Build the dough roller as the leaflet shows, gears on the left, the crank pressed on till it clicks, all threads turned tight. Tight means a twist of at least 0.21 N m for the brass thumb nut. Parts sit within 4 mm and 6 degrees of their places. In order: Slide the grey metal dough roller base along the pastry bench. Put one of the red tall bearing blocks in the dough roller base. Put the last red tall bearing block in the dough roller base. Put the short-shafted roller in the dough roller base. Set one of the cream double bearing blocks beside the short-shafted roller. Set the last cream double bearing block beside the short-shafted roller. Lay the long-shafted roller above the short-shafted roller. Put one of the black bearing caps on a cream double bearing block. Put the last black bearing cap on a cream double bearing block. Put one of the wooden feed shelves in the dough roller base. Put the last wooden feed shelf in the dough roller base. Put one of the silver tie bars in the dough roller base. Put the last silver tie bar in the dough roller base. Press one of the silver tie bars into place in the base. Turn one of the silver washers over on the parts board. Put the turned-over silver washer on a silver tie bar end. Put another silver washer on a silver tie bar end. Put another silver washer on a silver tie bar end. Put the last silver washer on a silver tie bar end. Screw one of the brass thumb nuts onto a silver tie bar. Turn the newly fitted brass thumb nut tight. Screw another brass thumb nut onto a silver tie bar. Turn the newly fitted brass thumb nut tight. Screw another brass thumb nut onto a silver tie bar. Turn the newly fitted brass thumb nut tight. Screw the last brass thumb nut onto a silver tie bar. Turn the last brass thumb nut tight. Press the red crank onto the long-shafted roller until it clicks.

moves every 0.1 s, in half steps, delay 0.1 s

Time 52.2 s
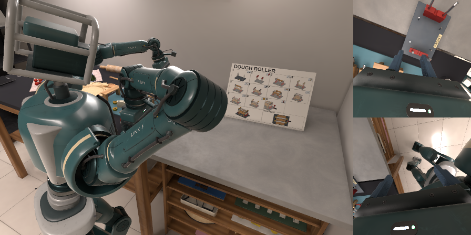C532 R472617396500600500464500407110e509548332 L485628543531595496470506405045e399582519

L411498568507488513500
L411500568508488511500e454500500
L412500566509488512500e460496499
L412498566509488512500e464500499
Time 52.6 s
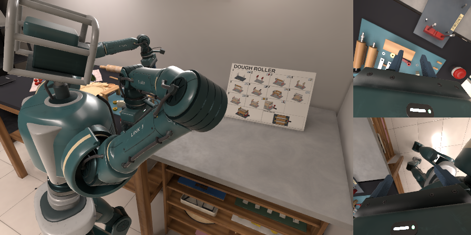C532 R472617396500600500464500407110e509548332 L466628558523597504478509403045e389583519

L412496566508490511500e469502499
L414498567508490511500
L411498568509488512500
L412498566509488512500
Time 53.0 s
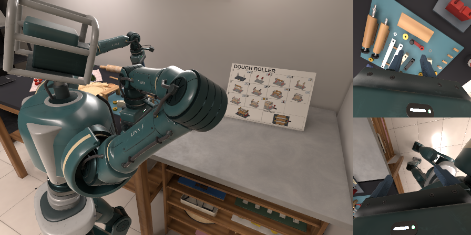C532 R472617396500600500464500407110e509547332 L447628572514598512485514402045e382583519

L414496567508488511500
L419498561508490511500
L430500553508492511500
L450498539505494507500
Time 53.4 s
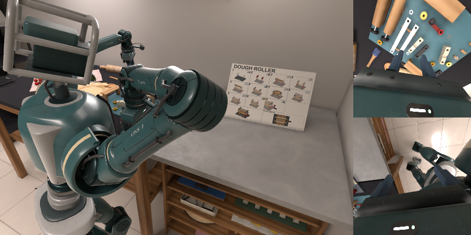C532 R472617396500600500464500407110e509547332 L428627586505598518492519402045e378584519

L466498525504494505500
L484500512
hold
hold
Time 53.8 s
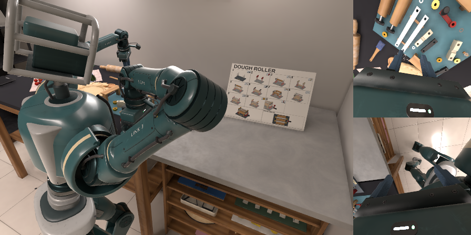C532 R472617396500600500464500407110e509547332 L422627591501598521495521402045e378585519

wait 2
B499500499
B497505494
B493513487
B489520480
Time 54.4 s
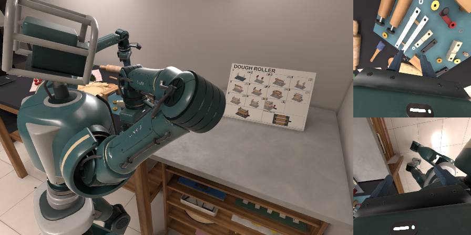C532 R471617395500600500463500407110e508547332 L424627591501598521493521402045e378585519

B488521479
B491516483
B495508491
B496506493
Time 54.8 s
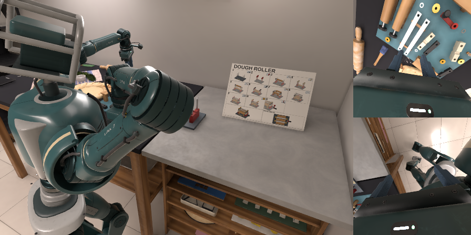C532 R462617397501600500458500409110e496547331 L426627594503598521488521403045e377585525

B493512488
L497500501 B489519480
B488521478
B491516483
